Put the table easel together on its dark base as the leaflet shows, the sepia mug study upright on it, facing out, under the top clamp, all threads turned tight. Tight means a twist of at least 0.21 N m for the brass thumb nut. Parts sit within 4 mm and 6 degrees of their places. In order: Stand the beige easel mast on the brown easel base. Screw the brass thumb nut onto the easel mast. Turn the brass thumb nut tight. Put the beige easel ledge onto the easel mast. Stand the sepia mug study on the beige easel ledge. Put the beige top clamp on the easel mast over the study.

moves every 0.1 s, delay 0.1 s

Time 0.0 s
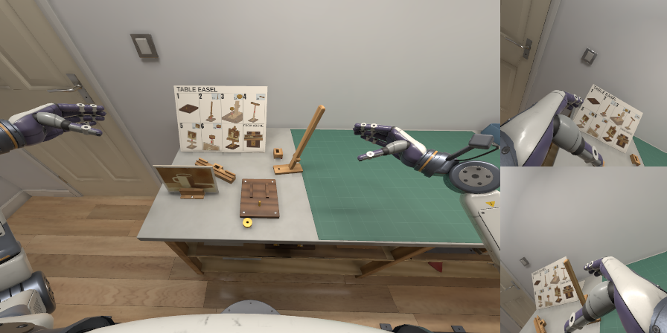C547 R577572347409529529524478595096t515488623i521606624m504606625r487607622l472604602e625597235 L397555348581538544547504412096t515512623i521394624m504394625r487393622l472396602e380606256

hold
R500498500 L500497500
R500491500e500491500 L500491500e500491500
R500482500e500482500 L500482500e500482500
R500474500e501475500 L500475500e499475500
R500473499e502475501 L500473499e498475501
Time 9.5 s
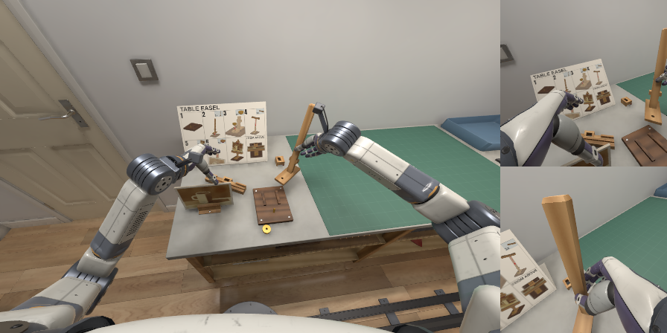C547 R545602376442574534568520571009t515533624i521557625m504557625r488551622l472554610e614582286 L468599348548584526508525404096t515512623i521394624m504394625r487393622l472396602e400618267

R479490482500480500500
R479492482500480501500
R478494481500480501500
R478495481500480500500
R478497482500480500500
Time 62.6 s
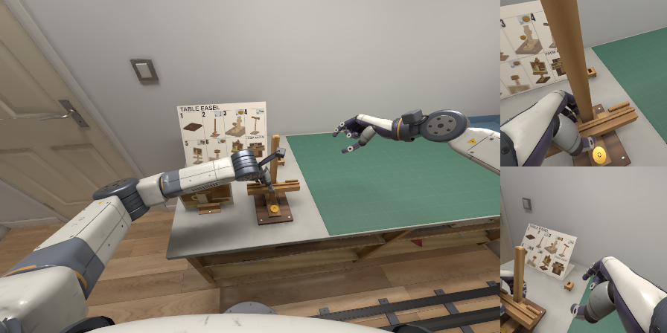C547 R572582360447584511480475595033t515513624i515580626m506543574r490540566l479539560e636553257 L517625348547587487511479403046t515483624i521423626m504422625r488429622l472427609e417589308

L501503499500500501500
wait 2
L500502500t500487498i500508498m500505499
L500500500t500496500i500503500m500502500
Lt500501500i500499500m500499500r500499500l500499500
L499499500t500503500i500497500m500497500r500496500l500496500
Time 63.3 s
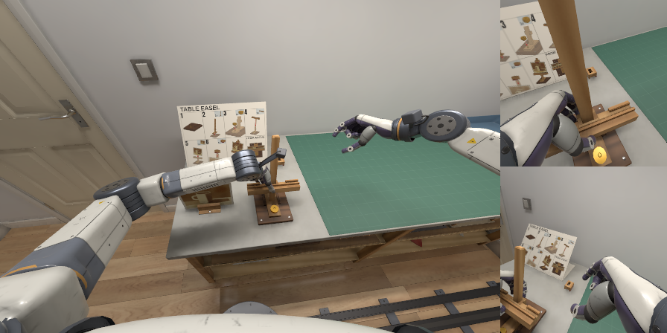C547 R572582360447584511480475595033t515513624i515580626m506543574r490540566l479539560e636553257 L517625348546588487511480403047t515484624i521422626m504422626r488429622l472427609e417589308

L497491501t500505500i500495500m500495500r500494500l500494500
L494482503t500511500i500488500m500489500r500486500l500484500
L492474504t500508500i500492500m500492500r500486500
L491473504m500496500
L493477504
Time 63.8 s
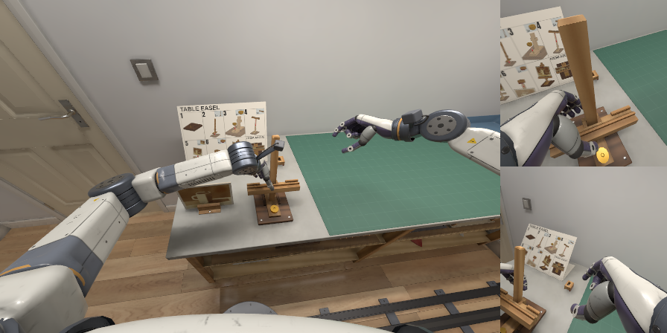C547 R572582360447584511480475595033t515513624i515580626m506543574r490540566l479539560e636553257 L515618349546588487511480403068t515494624i521411626m504411626r488413622l472410609e416587309

L496485503
L498494501
hold
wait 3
Lt500504500i501495500m500497500r500507499l501500500
Lt500510500i502489500m501491500r500528490l502517502
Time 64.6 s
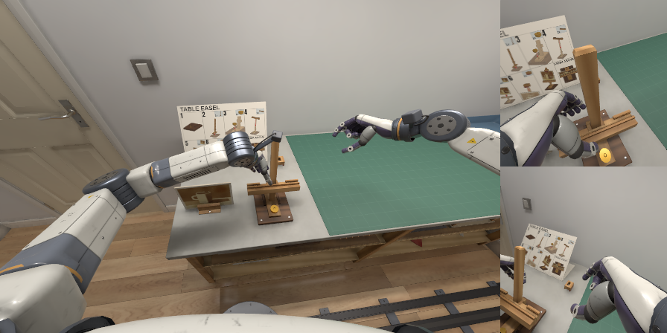C547 R572582360447584511480475595033t515513624i515580626m506543574r490540566l479539560e636553257 L513612350546588487511480403068t515495624i521411626m504412626r488412622l472411609e415583310

Lt500515499i502488500m502486500r502545467l506543488
Lt500513499i502489499m502486500r502537453l506547465
Lr502517462l503527454
Lr501503482l500505467
Li500498499l499498485
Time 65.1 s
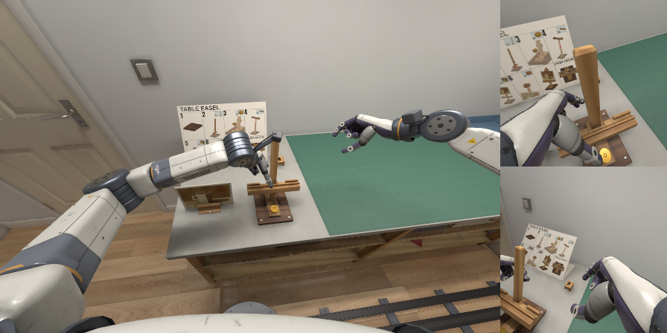C547 R572582360447584511480475595033t515513624i515580626m506543574r490540566l479539560e636553257 L513612350546588487511480403096t515512623i524396625m506395626r490460575l479463576e415583310

Lr500500495l501500494
L494499499501500500500t500484501i500511500m500511499l501500497e493496499
L482498497
L467495495502500500500t500487500i500509499m500511499
L455493493503500500500t500488500i500509499m500513500
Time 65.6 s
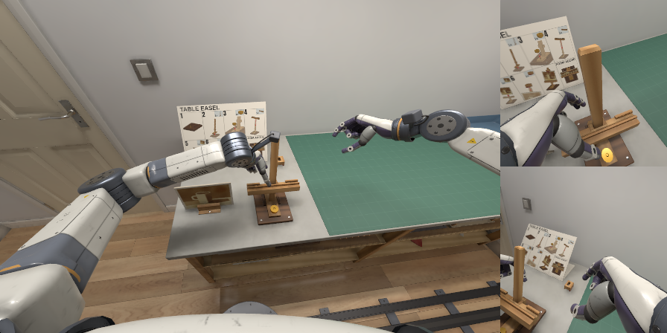C547 R572582360447584511480475595033t515513624i515580626m506543574r490540566l479539560e636553257 L510612350546588488511481402079t515499625i524407626m506403625r490460567l479461560e411582309

L448490492504500499500t500486500i500512500m500513501
L447489491504500499500t500486500i500513500m500512500e451489472
L448488491504500499500t500489500i500512500m500512500e451485469
L448486492504500500500t500497500i500507500
L447486492503500500500t500498500i500502500m500502500r500500499l500500499
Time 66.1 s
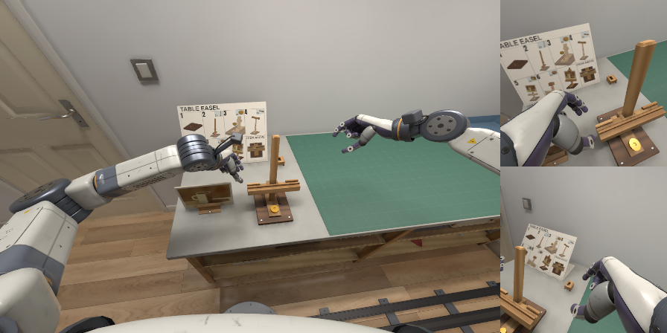C547 R572582360447584511480475595033t515513624i515580626m506543574r490540566l479539560e636553257 L483606346547588495511488401040t515479624i524425625m506424625r490460566l479461560e384577293

L447486492503500500500t500498500i500504500m500504500l500501500
L446486491504499499500t500497500i500502500m500502500l500500499
L446487491504499499500t501490498i500506499m500506499r500499498l500499498
L446490491504500499500t500498500i500501500m500501500r500499500l501500500
L447494492503500500500t500494499i500504500m500504500r500500499l501500500
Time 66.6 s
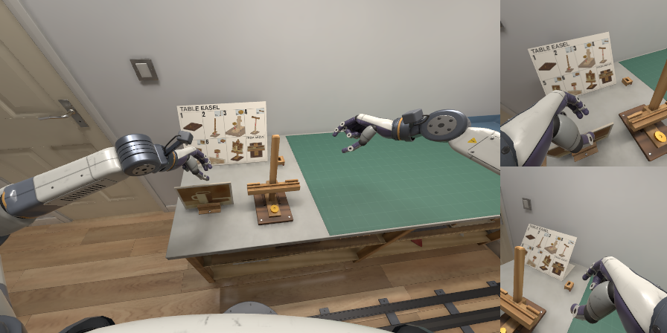C547 R572582360446584511480475595033t515513624i515580626m506543574r490540566l479539560e636553257 L458600342548588501512494401031t515475624i524430625m506429625r490460565l478461558e367569274

L456506493503500500500t500504501i500499501m500500501r500500501l500500501
L473523495503500499500r500500501l500500501
L490532498503500499500i500498500
L502528500t500502500
L506518501
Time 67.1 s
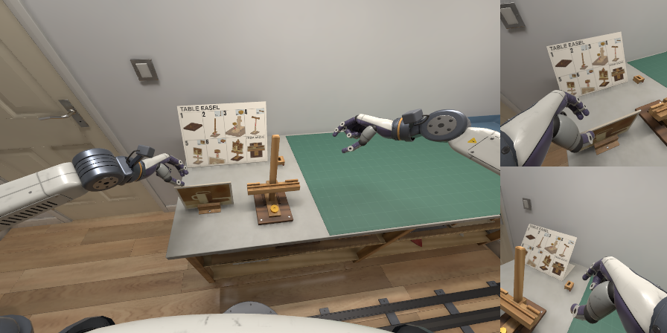C547 R572582360447584511480475595033t515513624i515580626m506543574r490540566l479539560e636553257 L441606339549587506512500401031t515476624i524430626m506430626r490460566l479461559e359561255

hold
L501502500
hold
hold
hold
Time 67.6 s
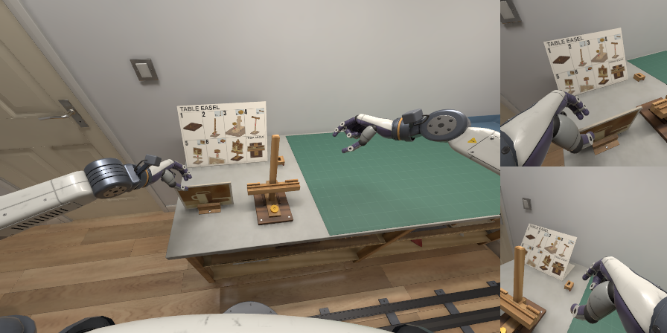C547 R572582360447584511480475595033t515513624i515580626m506543574r490540566l479539560e636553257 L442610339549587506512500401032t515477624i524430625m506430626r490460566l479461559e360563256

L504506501t500495500i500505500m500506500
L507511501e503505507
L508515501t500495500i500505500m500506500e503505508
L507513502t500496500i500505500m500506500e503506507
L507513501t500496500i500505500m500506500
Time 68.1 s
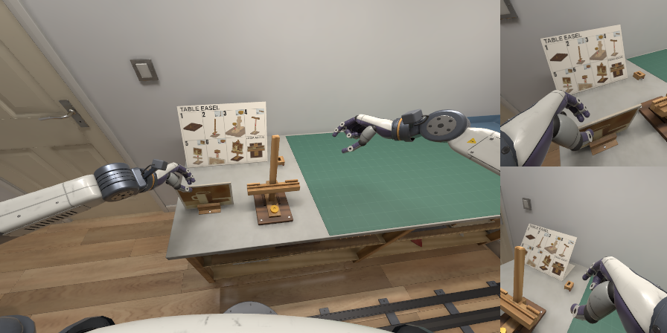C547 R572582360447584511480475595033t515513624i515580626m506543574r490540566l479539560e636553257 L444615340549587506512500401021t515472624i524435625m506437626r490460566l479461560e360565258

L506510501t500496500i500505500m500506499
L504507500t500496500i500505500m500506499
Lt500496500i500505500m500505500
Lt500496500i500505500m500504500
Lt500496500i500506500m500504500
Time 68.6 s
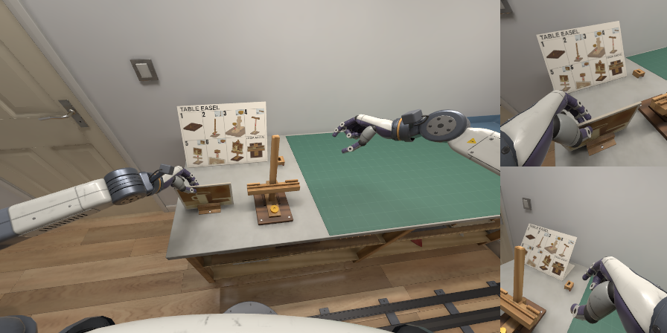C547 R572582360447584511480475595033t515513624i515580626m506543574r490540566l479539560e636553257 L447619340549587506512500401006t516466624i524443626m506446625r490460566l479461560e362568260

Lt499495500i500506500m500501500
Lt500497499i500501499m500502499
Lt501492497i499502498m500504498r500500498l500500498
Lt501489495i498503497m500506496r500500497
Lm500505497r500500497l501500497
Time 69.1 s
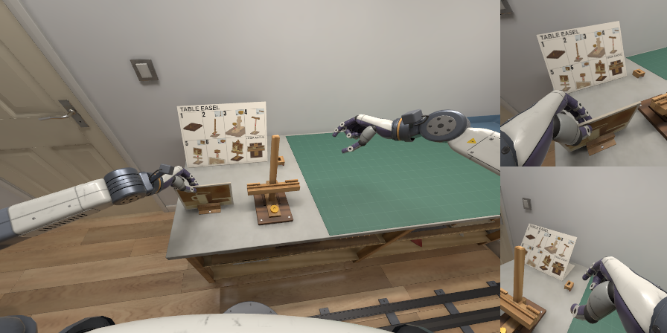C547 R572582360447584511480475595033t515513624i515580626m506543574r490540566l479539560e636553257 L446619340549587506512500401002t515463624i524447625m506447625r490460565l479461558e362568260

Lt501489497i499505498m499506497r500500497
Lr500500497l501499498
Lr500500497l500500498
hold
L500495500r500500497l500500498
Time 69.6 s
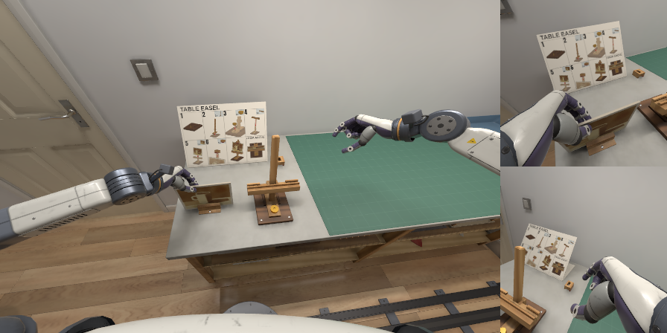C547 R572582360447584511480475595033t515513624i515580626m506543574r490540566l479539560e636553257 L447619340549587506512500401001t515463624i524447625m506447625r490460560l479460555e362568260

L500486500
L500477500r500499497l500499498
L500473500499501500500
L505469499497503500500
L513463499494506499500r499499499l500499499
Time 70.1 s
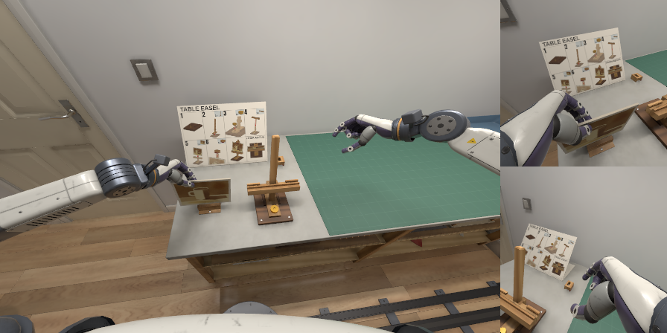C547 R572582360447584511480475595033t515513624i515580626m506543574r490540566l479539560e636553257 L447609340549587505511499401001t515463624i524447625m506447625r490459557l478460552e361565260

L525461498491508498500
L535463499491508497500
L541468500492506498500r500498499
L544472502493505498500
L546474504494503497500e531501548
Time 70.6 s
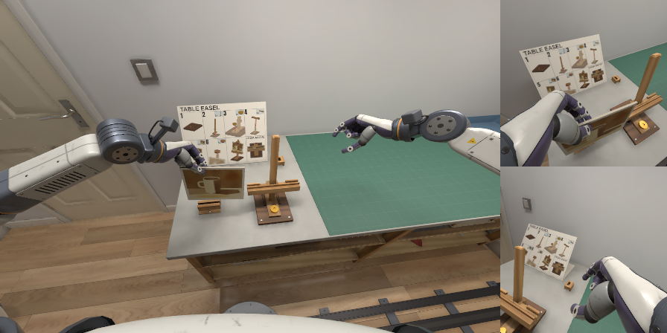C547 R572582360447584511480475595033t515513624i515580626m506543574r490540566l479539560e636553257 L462592339551585488500486401001t515463624i524447625m506448625r490457556l478459551e367566274

L548476506495501497500e532498546
L549479508496499497500
L549481509497497497500
L549484511499496496500
L549487513500494496500
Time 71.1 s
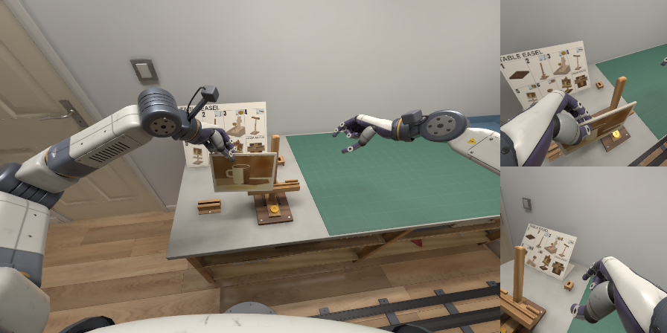C547 R572582360447584511480475595033t515513624i515580626m506543574r490540566l479539560e636553257 L486580342555581482499478402001t515463624i524447625m506448625r490457556l478459551e384566297

L546494516501493496500
L541502518502491496500
L530511517502492496500e525506513
L516516513502495497500
L505513509502497499500
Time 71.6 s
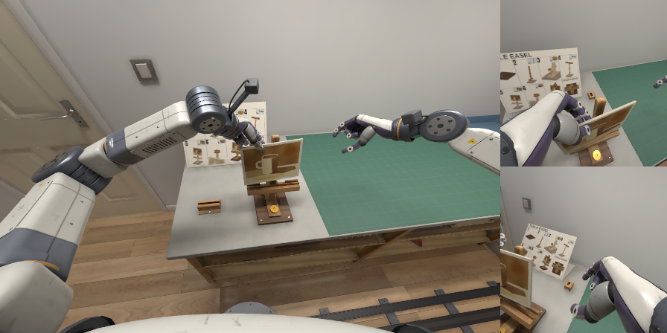C547 R572582360447584511480475595033t515513624i515580626m506543574r490540566l479539560e636553257 L507581351562578490510480403001t515463624i524447625m506448625r490457556l478459551e402567310

hold
hold
hold
L500501500499503498500
L499501501499506496500
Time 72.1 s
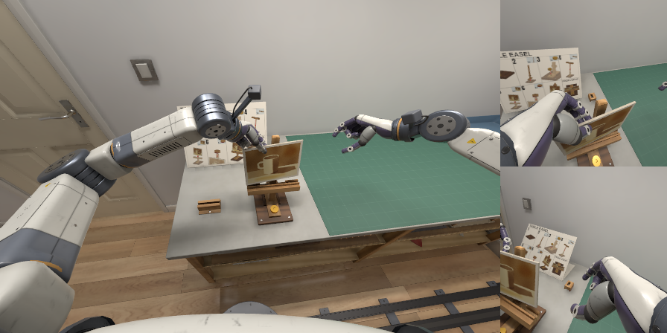C547 R572582360447584511480475595033t515513624i515580626m506543574r490540566l479539560e636554257 L507583352563577491510481402001t515463624i524447625m506448625r490457556l478459551e403569310

L498501502500506495500
L498500502500505496500
hold
hold
hold
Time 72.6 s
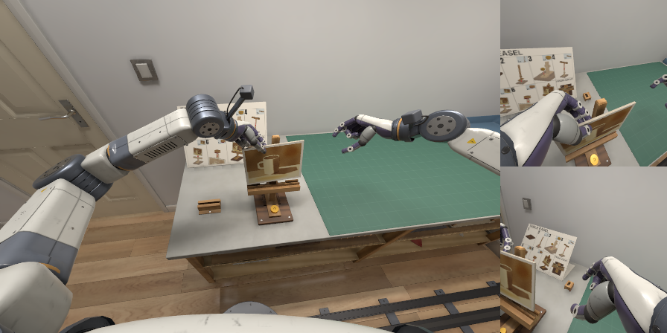C547 R572582360447584511480475595033t515513624i515580626m506543574r490540566l479539560e636554257 L507583353566574486502480402001t515463624i524447625m506448625r490457556l478459551e401571308

L500504503500501500500t500488496i499504499m500505498
L500509506500502500500
L500511505
L501509503
L501507501500500501500
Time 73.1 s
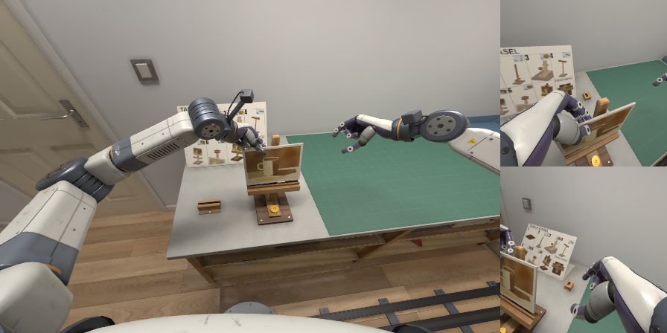C547 R572582360447584511480475595033t515513624i515580626m506543574r490540566l479539560e636553257 L507587354566574485500480402001t515463624i524446625m506448625r490457556l478459551e401572308

L501506499
L502505499500500501500
L503505499500500502500
L504504500499500503500
L505503501499500504500
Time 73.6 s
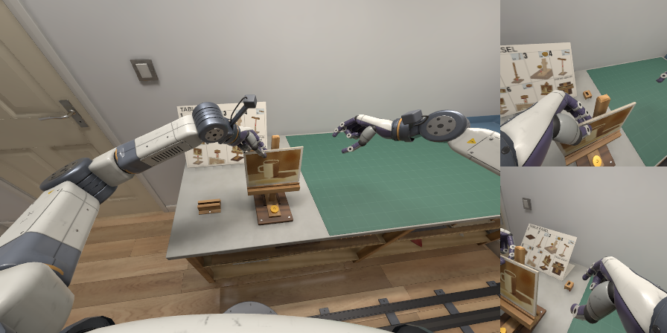C547 R572582360447584511480475595033t515513624i515580626m506543574r490540566l479539560e636554257 L508590354564576485501480402001t515463624i524446625m506448625r490457556l478459551e402573308

L506502501499501504500
L505502500500501504500
L503501500
hold
hold
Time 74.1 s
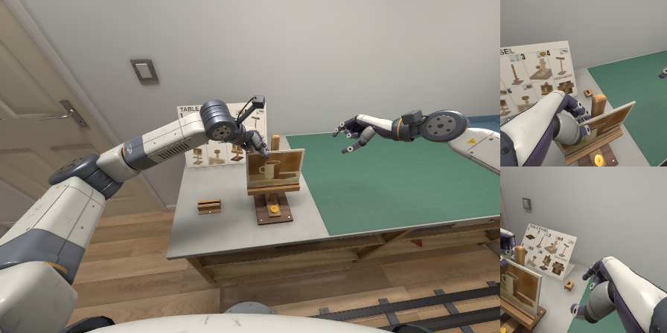C547 R572582360447584511480475595033t515513624i515580626m506543574r490540566l479539560e636554257 L510591355559579484501479402001t515463624i524446625m506448625r490457556l478459551e406572311

hold
Lt500491497i499503499m500504498
Lt500497499i500501499m500501499
Lt500501500i500499500m500499500
Lt500503500i500497500m500497500
Lt500505500i500495500m500495500
Lt500512500i500487500m500486500r500502504l500501502
Lt500508500i500489500l501502505
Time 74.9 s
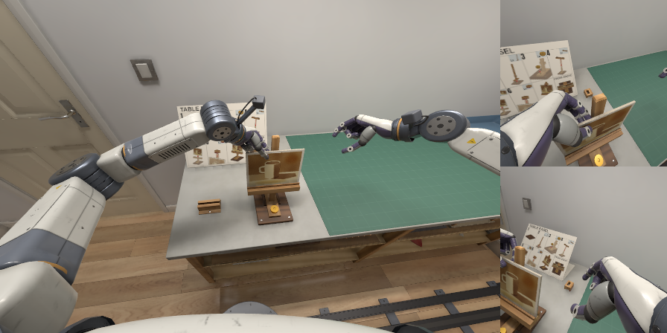C547 R572582360447584511480475595033t515513624i515580626m506543574r490540566l479539560e636553257 L510591354559579484501479402007t515466624i523443625m506444625r490457556l478459551e406572311

Li500493500m500492500r500502507l500501504
Lr500500504
Lr500500504l500500502
hold
Lr500500503l501500502
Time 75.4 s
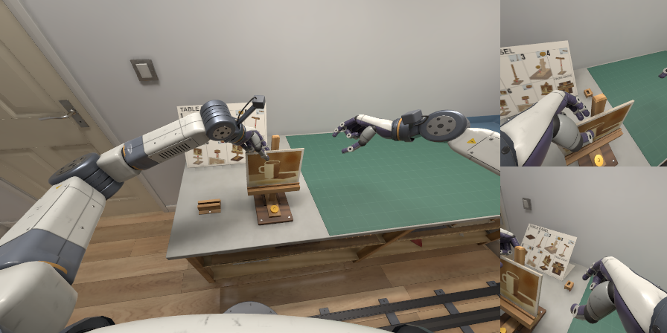C547 R572582360447584511480475595033t515513624i515580626m506543574r490540566l479539560e636553257 L510591355559579484501479402027t515474624i524432625m506432625r490459563l478460557e406572311

L499499500r500500504
L494492502l500500502
L488484504r500501503
L483477505r500501500
L481475505l501501501
L484479504
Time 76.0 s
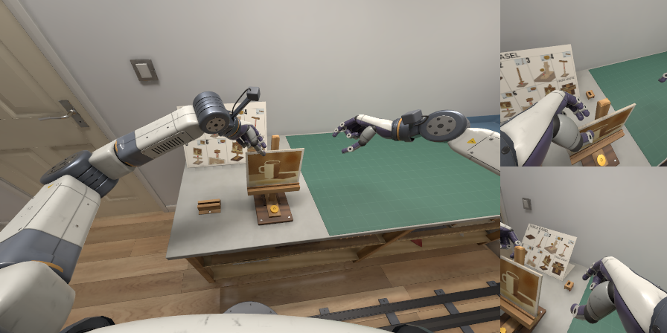C547 R572582360447584511480475595033t515513624i515580626m506543574r490540566l479539560e636553257 L505584356559579484501479402027t515474624i524432625m506432625r490460567l478460559e402568310

L490487503e494490499
hold
L499498501
L500500500
hold
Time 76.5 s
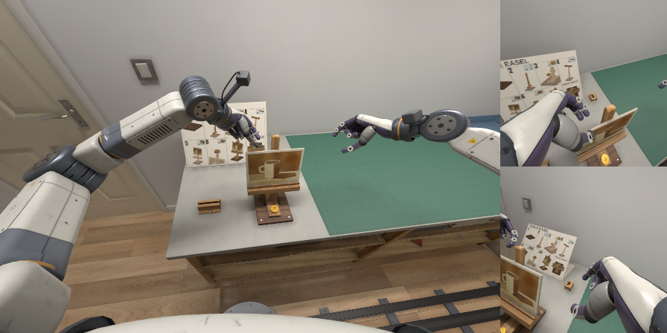C547 R572582360447584511480475595033t515513624i515580626m506543574r490540566l479539560e636553257 L501579357559579484501479402027t515474624i524432625m506432625r490460567l479461560e400565309

hold
Rt500499500i501501500m500500501
Rt500494501i502508501m500501512
Rt500485501i505517501m499511532
Rt500479499i505518499m499539545
Rt500482498i506516498m501559536
Rm501543516
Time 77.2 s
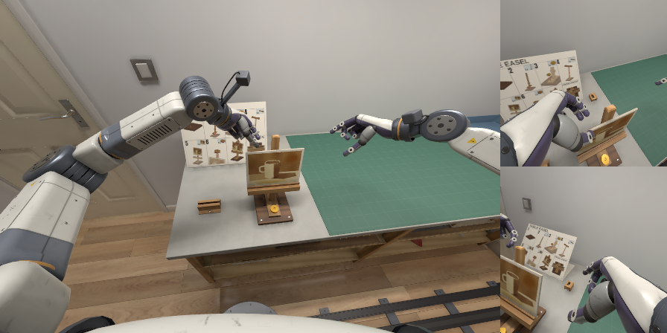C547 R572582360447584511480475595062t515499625i519596626m505556609r490540566l479539560e636553257 L501579357559579484501479402027t515474624i524432625m506432625r490460567l479461560e400565309

Ri503505499m501524502
Rm500510499
hold
hold
R495508507499501499500t500516501i500488501m500488500 L491501496504499498500
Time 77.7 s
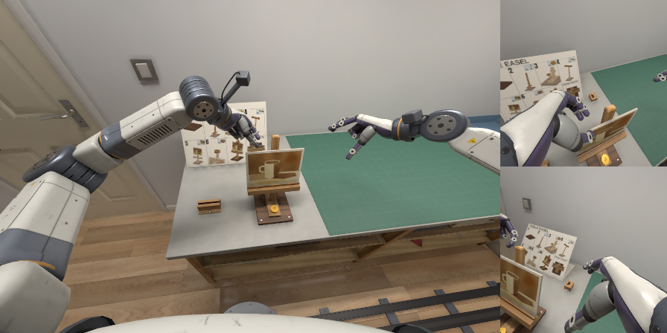C547 R572582360447584511480475595096t515488623i524606624m506605625r490540566l479539560e636553257 L501579357559579484501479402027t515474624i524432625m506432625r490460567l479461560e401565309

R490516516498502498500 L481503491509498497500
R482524526497502497500i500488500m500488500e489502532 L468506485514497496500
R478527533497502497500t500503500i500498500m500498500 L460509481517497497500
R475529537496502496500t501512500i500493500m500492500r500501498l500501498 L454517480519496500500
R476530538496502495500t501500500i500498500m500498500r500501500l500501500 L454525482518496504500
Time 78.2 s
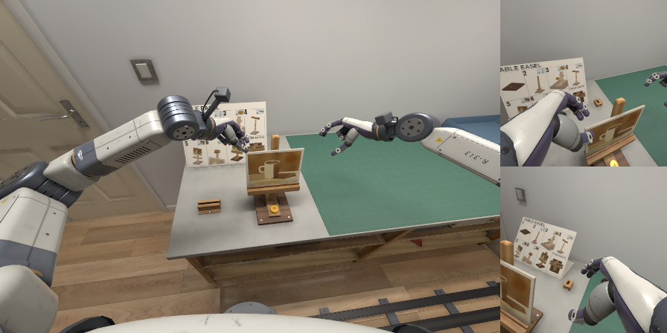C547 R566591369449586509481479596073t515504624i524592625m506592625r490540566l479539560e632555268 L490581352563578500504496400027t515474624i524432625m506432625r490460567l479461560e387569299

R476528539496502495500t500497500r500500501l500500501 L460532488516496508500
R476528540496503496500 L466535493513497511500
R476528540496503496500 L476529497509498510500
R476530540496503495500 L483521499505498508500
R476532538496502495500 L491511500502499505500
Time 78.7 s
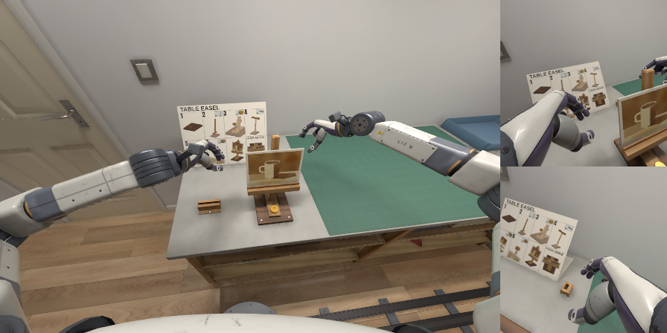C547 R554605389456590504483488598071t515504625i524590625m506590625r490540566l479539560e617559290 L471596348552582524508523403027t515474624i524432625m506432625r490460567l479461560e372575279

R477534535497502496500 L497504500
R478538530497503496500
R479542525496503495500
R482543518496502495500
R485543511497502496500
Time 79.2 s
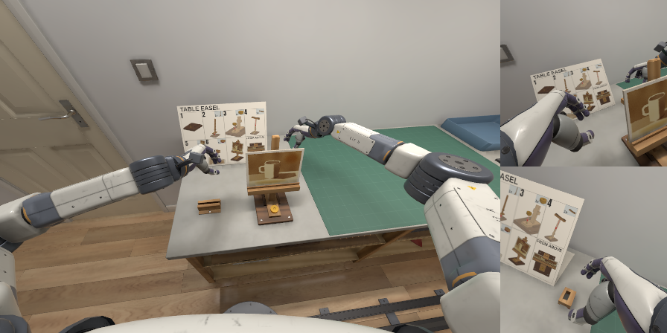C547 R543623405463593499486496599071t515504625i524590625m506590625r490540566l479539560e596566306 L469599347548584526508525404027t515474624i524432625m506432625r490460567l479461560e371575278

R490535505
R494525502500501499500
R498513500500501499500
hold
hold
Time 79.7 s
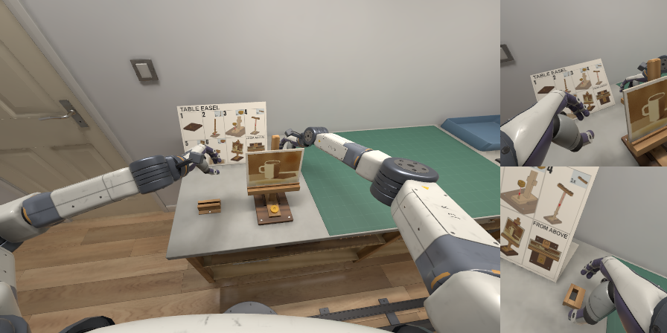C547 R538639408466594496488500599071t515504625i524590625m506590625r490540566l479539560e584574310 L469598347548584526508525404027t515474624i524432625m506432625r490460567l479461560e371575278

hold
hold
R499506500t500504500i500495500m500495500
R497513500500499500500
R496517499t500504500i500495500m500495500
R497516499t500504500i500495500m500495500
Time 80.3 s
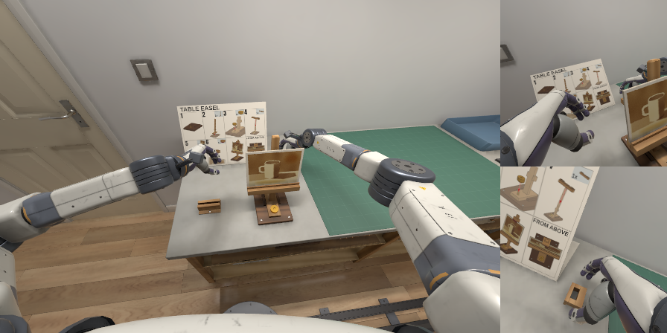C547 R537641408467594496488500599064t515507625i524586625m506586625r490540566l479539560e583575310 L469598348548584526508525404027t515474624i524432625m506432625r490460567l479461560e371575278

R497514500t500504500i500495500m500495500
R497511500t500504500i500495500m500495500
R499507500t500504500i500495500m500495500
R499503500t500504500i500495500m500495500
Rt500504500i500495500m500495500
